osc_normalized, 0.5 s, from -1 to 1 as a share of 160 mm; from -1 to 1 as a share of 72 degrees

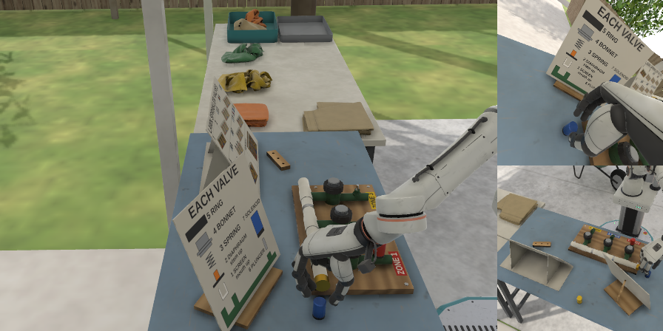R 750 339 924, 0 0 -100, 84 -54 0, 38, tips 22 37 176, 34 96 178, 9 96 178, -14 57 93, -30 56 85. Base. Camera 887 1140 1723, 2 -86 -51, -100 -2 -1

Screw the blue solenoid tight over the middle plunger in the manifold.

[0.004, 0.005, -0.137, 0.000, 0.000, 0.000, 0.44, 0.000, 0.000, 0.000, 0.000, 0.000, 0.000, 0.000, 0.000, 0.000, 0.000, 0.000, 0.000, 0.000, 0.000, 0.000, 0.000, 0.000, 0.000]
